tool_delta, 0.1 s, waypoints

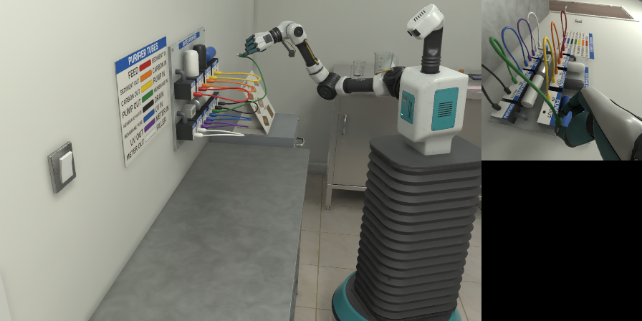R 19 421 2112, -83 51 24, -35 -13 -93, 1, tips 12 35 123, 16 59 125, 6 45 63, -10 43 56, -22 42 51. Base. Camera 1668, 0 40 92, 100 0 0

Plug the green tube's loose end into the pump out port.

R512521539494498484499t509537480i507464479m500500501r500500500l501499500 B500500500
